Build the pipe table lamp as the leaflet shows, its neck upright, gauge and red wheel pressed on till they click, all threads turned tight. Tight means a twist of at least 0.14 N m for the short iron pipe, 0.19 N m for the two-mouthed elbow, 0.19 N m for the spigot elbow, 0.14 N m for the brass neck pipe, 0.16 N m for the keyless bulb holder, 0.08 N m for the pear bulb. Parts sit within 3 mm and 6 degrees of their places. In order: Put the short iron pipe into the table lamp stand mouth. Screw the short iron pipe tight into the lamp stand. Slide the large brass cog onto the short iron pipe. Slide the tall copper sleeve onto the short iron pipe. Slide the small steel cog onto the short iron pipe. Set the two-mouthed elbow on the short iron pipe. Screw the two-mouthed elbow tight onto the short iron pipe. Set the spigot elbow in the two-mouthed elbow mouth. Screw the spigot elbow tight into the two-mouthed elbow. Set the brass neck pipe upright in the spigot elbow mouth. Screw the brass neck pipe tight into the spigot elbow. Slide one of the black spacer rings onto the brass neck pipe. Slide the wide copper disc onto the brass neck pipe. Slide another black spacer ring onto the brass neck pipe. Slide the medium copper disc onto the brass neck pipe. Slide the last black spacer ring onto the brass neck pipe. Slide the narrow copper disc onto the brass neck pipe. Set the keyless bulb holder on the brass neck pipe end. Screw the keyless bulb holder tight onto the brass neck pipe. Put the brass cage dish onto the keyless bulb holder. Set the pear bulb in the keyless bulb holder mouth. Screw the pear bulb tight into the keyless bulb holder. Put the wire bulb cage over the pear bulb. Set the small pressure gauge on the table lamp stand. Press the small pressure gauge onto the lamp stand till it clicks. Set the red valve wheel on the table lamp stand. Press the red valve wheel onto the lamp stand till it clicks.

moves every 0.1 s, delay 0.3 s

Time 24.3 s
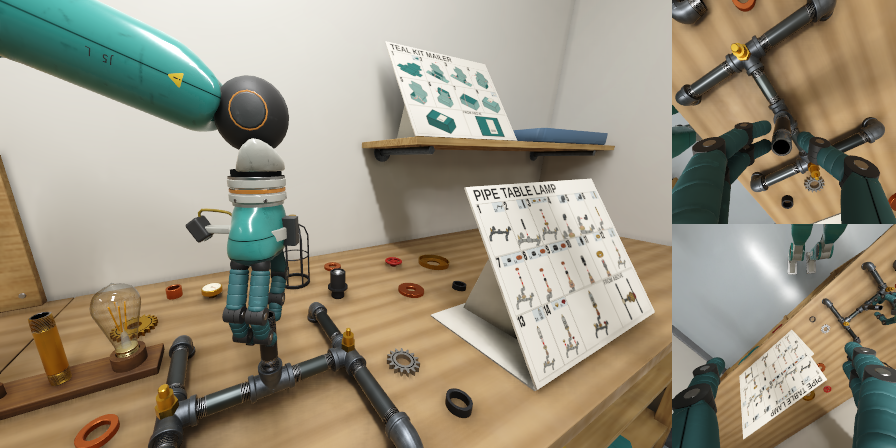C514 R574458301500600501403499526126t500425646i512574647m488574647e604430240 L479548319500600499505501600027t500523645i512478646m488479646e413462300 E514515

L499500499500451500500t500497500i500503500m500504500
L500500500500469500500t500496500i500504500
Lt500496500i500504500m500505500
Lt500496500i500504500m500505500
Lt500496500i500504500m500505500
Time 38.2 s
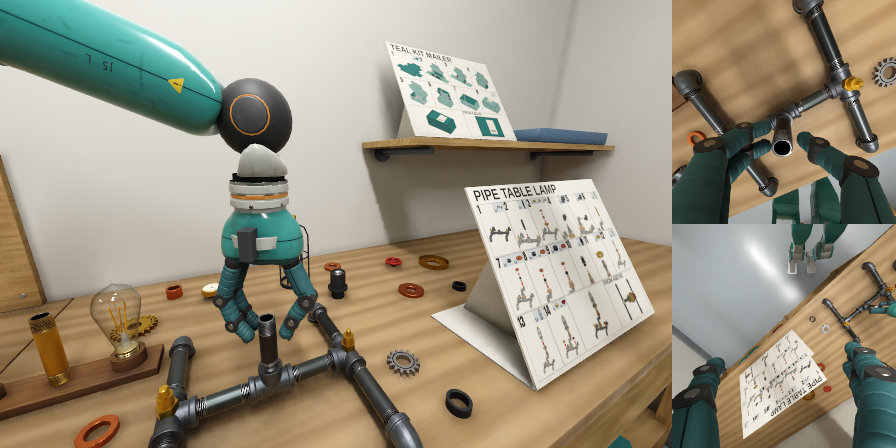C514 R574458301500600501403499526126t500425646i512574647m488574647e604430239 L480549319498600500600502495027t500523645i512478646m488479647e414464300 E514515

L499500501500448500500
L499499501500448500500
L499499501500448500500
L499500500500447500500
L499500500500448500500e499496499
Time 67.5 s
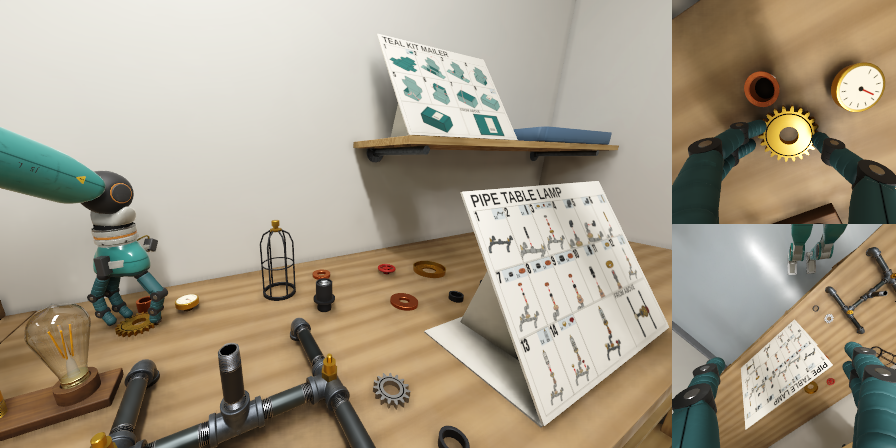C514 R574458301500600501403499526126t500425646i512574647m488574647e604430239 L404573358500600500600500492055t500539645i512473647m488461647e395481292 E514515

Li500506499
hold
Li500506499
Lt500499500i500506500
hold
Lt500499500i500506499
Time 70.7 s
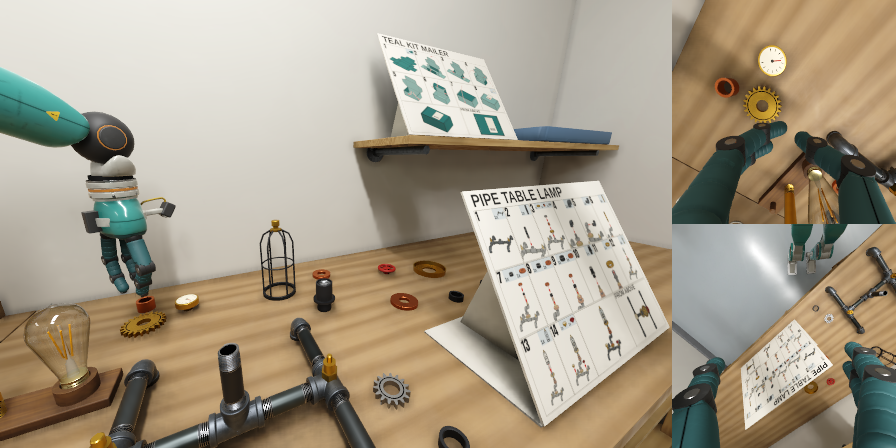C514 R574458301500600501403500526126t500425646i512574647m488574647e604430239 L416552349500600500586500449014t500520645i512495647m488481646e387465286 E514515

Lt500496500m500504500
Lt500496500m500504500
Lt500496500m500504500
L499501501500499500500t500503500i500489499m500498500
L495506505500495500500t500513500i500481499m500488500
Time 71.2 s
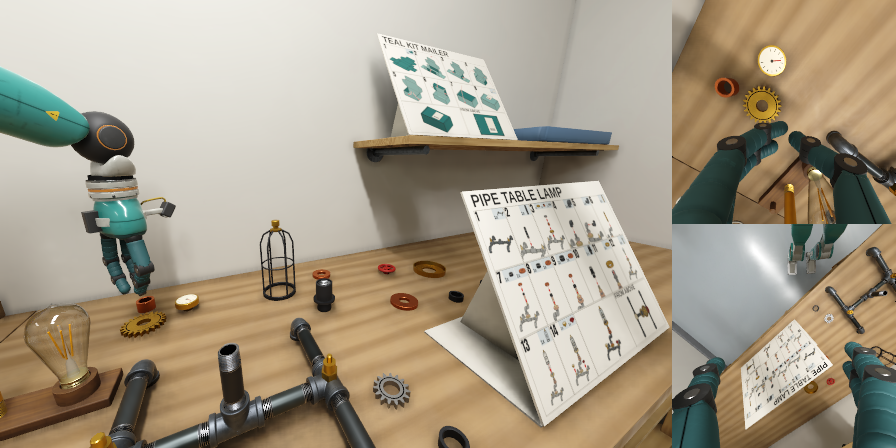C514 R574458301500600501403499526126t500425646i512574647m488574647e604430239 L416552349500600500586501449005t500513645i512496647m488487646e387465286 E514515

L490512510500490500500t500521500i500474500m500480500
L486516514500484500500t500526500i500472500m500475500
L485517515500479500500t500527500i500472500m500473500
L488518513500480500500t500521500i500478500m500478500
L492519508500483499500
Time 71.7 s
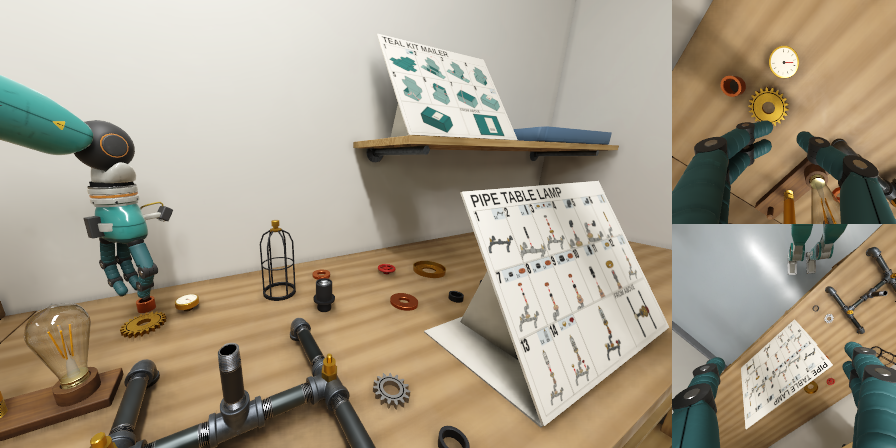C514 R574458301500600501403499526126t500425646i512574647m488574647e604430239 L413555352499600500591501458034t500527646i512476647m488475646e388467287 E514515

L496518504500487500500
L498516502500490500500
L500510501t500501500
hold
hold
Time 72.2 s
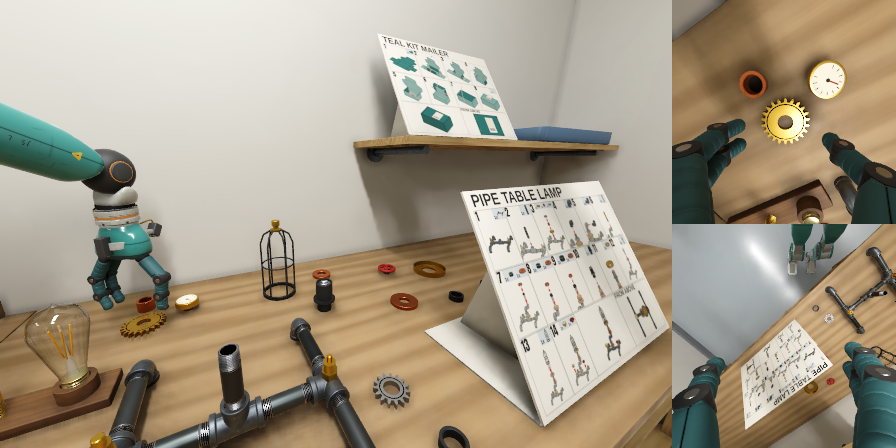C514 R574458301500600501403499526126t500425646i512574647m488574647e604430239 L408565357500600500599500489084t500551646i512450647m488450647e392475291 E514515

hold
L502508500500499500500
L503515501
L503516501
L501512501501500501500
L500510500
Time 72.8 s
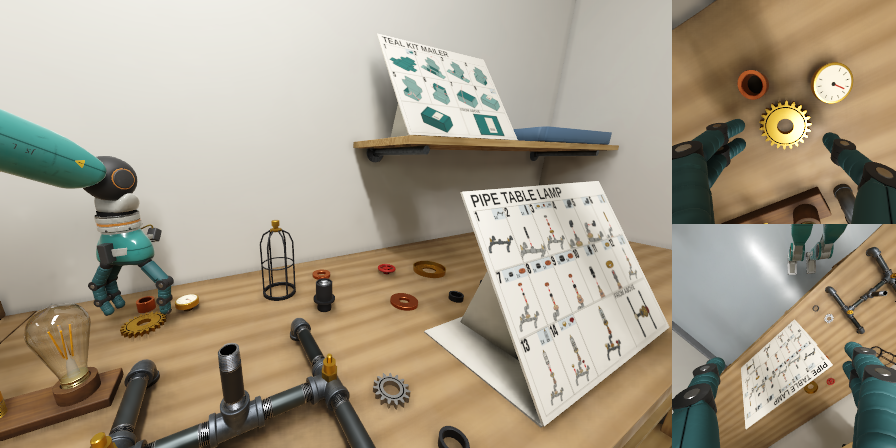C514 R574458301500600501403499526126t500425646i512574647m488574647e604430239 L408568357500600500600500492085t500552646i512450647m488450647e394477291 E514515

L500507499500500500500
L500504500
L500502500
hold
hold
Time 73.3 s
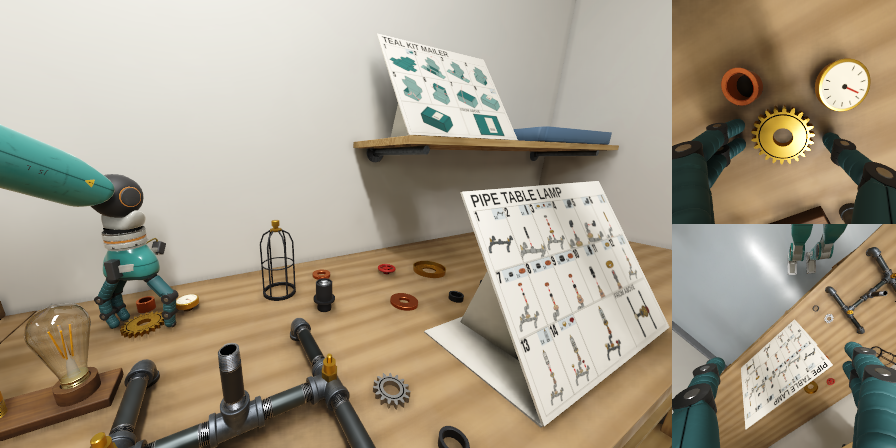C514 R574458301500600501403499526126t500425646i512574647m488574647e604430239 L409574357499600500600501492085t500552646i512450647m488450647e395481292 E514515

L500499500
L500496500t500495500i500504500m500505500
Li500505500
Li500505500m500505500
Lt500498500i500505500m500505500
Li500505500m500505500
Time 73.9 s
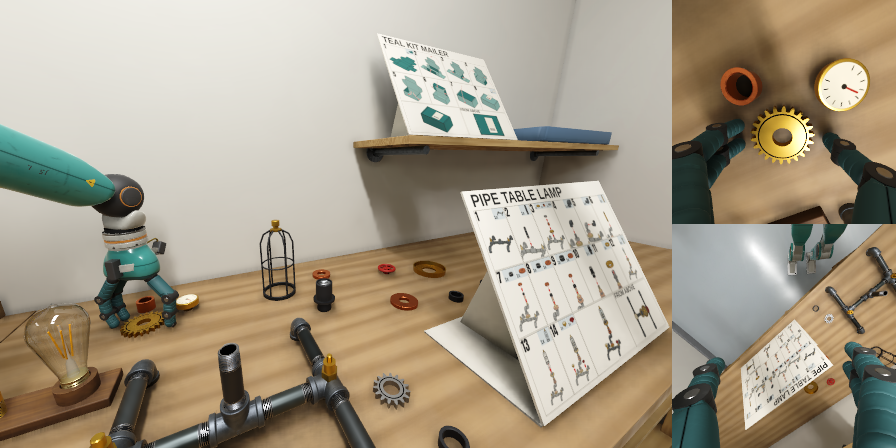C514 R574458301500600501403500526126t500425646i512574647m488574647e604430239 L409573357499600500600501492084t500551646i512450647m488450646e395481292 E514515

Lt500498500i500505500m500505500
Lt500497500i500505500m500505500
Lt500497500i500505500m500505500
Lt500496500i500505500m500505500
Lt500495500i500505500m500505500
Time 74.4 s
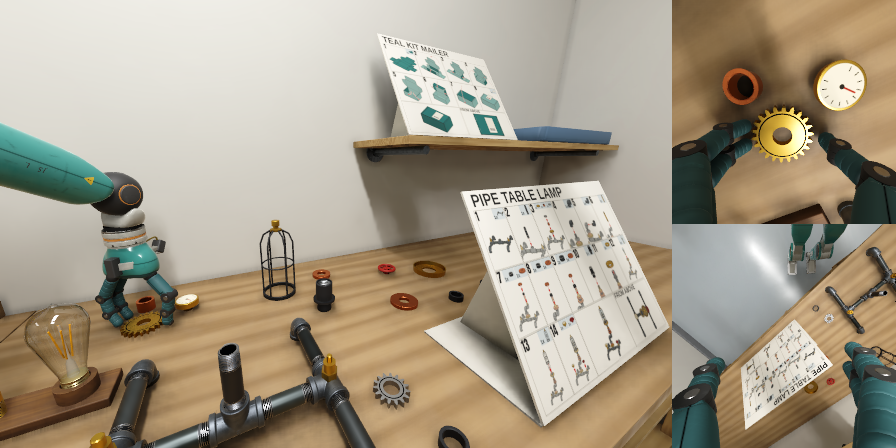C514 R574458301500600501403499526126t500425646i512574647m488574647e604430239 L409573357500600500600500492072t500546646i512458647m488458646e395481292 E514515

L500500500t500495500i500499500m500505500
Lt500495500i500499500m500505500
Lt500499500i500501500m500501500
Lt500494499i500506499m500504499
Lt500493499i500507499m500505499
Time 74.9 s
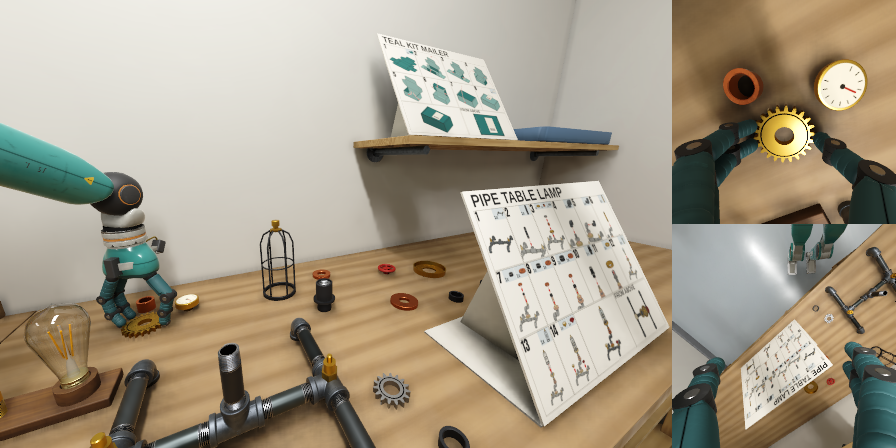C514 R574458301500600501403499526126t500425646i512574647m488574647e604430239 L409573357500600500600500492060t500540646i512462647m488464647e395480292 E514515

Li500506499m500506499
Lt500495500i500506500m500506500
Lt500495499i500506500m500506500
Lt500494499i500507500m500507500
Lt500493499m500507499
Lt500492499i500507499m500508499
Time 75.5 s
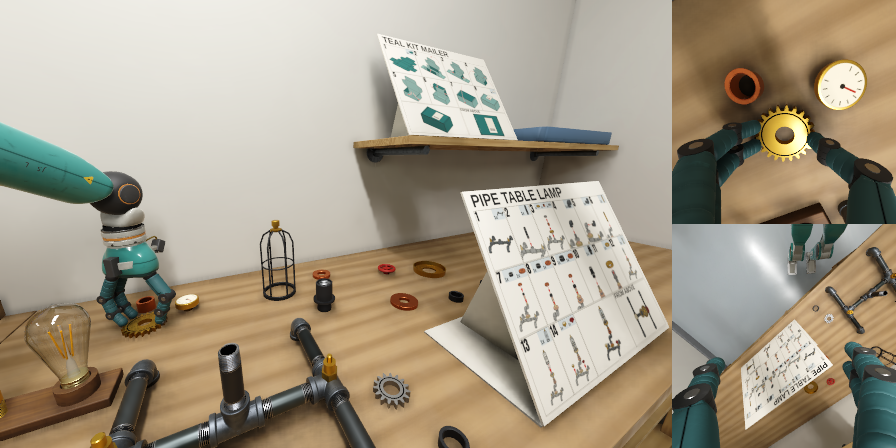C514 R574458301500600501403499526126t500425646i512574647m488574647e604430239 L409573358499600500600501492048t500533645i512468646m488468646e395480292 E514515

Lt500491498i500508499m500508499
Lt500490498m500509499
L500501500t500489497i500509498m500509498
L500497500t500488497m500510498
L500492500t500487497i500510498m500511498
L500486500t500486497i500511498
L500484500t500485496m500512497
L500489500
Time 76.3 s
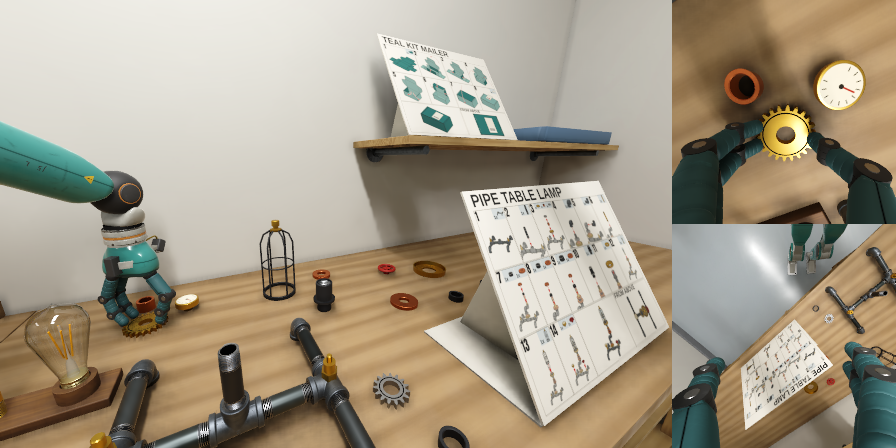C514 R574458301500600501403499526126t500425646i512574647m488574647e604430239 L409572357499600500600501492047t500534645i512469646m488469647e395480292 E514515

hold
hold
hold
L508494494500505500500
L517488487500512500500
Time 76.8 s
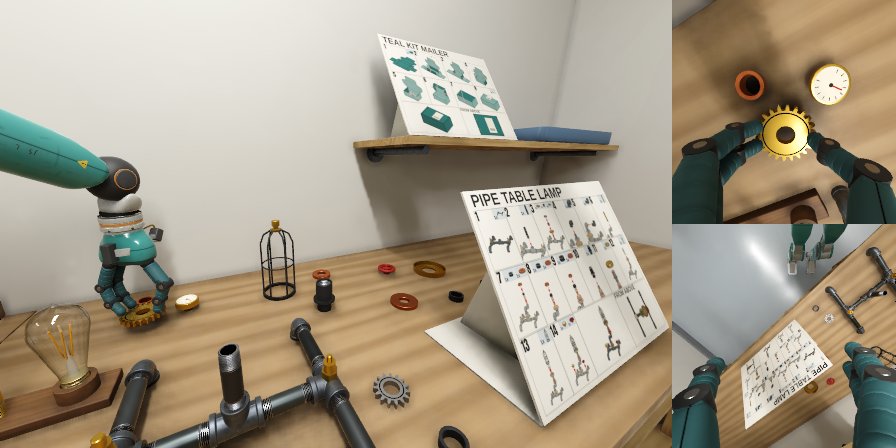C514 R574458301500600501403499526126t500425646i512574647m488574647e604430239 L409567357500600500600500492047t500534645i512469647m488469647e393477291 E514515

L525481480500521500500
L531477474500529500500e490477492
L536474472500536500500e492477492
L538473470500542500500e494480493
L538472470500546500500
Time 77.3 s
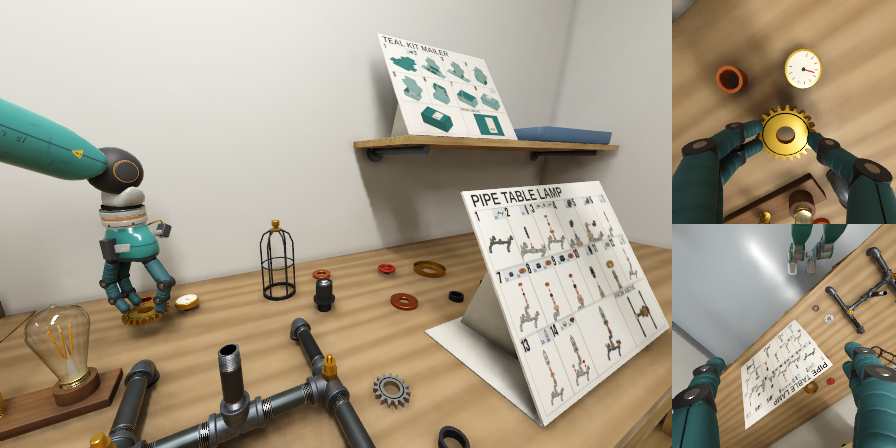C514 R574458301500600501403499526126t500425646i512574647m488574647e604430239 L415562352500600500597500475047t500534645i512469647m488469647e390472289 E514515

L538472470499548500500
L538473470499548500500
L538473470500548500500
L538473470500548500500e506487502
L538473470500546500500e509487504
